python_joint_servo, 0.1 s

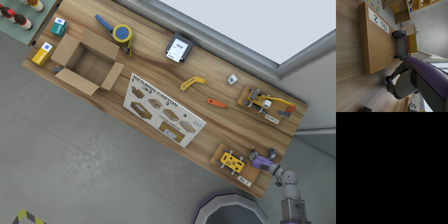R joints -15 66 68 56 -52 -139, 588 276 19, 53 21 -82, -38 93 0, 0, tips 14 38 122, 16 62 122, 7 33 77, -8 28 67, -16 31 58. Torso joints 694. Base. Camera 479 756 1416, 10 4 -99, 40 -92 1
arm.servo_j([-0.270, 1.155, 0.068, 0.970, -0.904, -2.432])
arm.gripper.move(0.000)
arm.move_thumb(0.014, 0.038, 0.122)
arm.move_index(0.016, 0.062, 0.122)
arm.move_middle(0.007, 0.033, 0.077)
arm.move_ring(-0.008, 0.028, 0.067)
arm.move_little(-0.016, 0.031, 0.058)
torso.move(0.694)
base.move(0.000, 0.000, 0.000)

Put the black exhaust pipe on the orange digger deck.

arm.servo_j([-0.272, 1.180, 0.061, 0.961, -0.908, -2.393])
arm.move_thumb(0.016, 0.044, 0.120)
arm.move_index(0.016, 0.057, 0.121)
arm.move_middle(0.007, 0.032, 0.073)
arm.move_ring(-0.008, 0.029, 0.064)
arm.move_little(-0.016, 0.031, 0.057)
